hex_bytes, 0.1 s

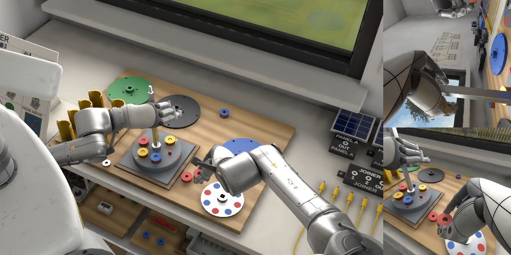R 20 945 755, -47 87 16, 31 0 95, 14, tips 15 29 134, 17 69 135, 7 49 67, -11 46 60. L -64 917 950, 60 42 69, -79 47 40, 26, tips 14 -22 134, 16 -80 136, 7 -47 81, -11 -43 71. Camera 1086, 0 72 70, 100 0 0

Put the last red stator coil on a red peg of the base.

800800800800800800FFF8008008008008008008008008008008008008117F58097F880080ABFD8008008008008008008008008008037F47FE
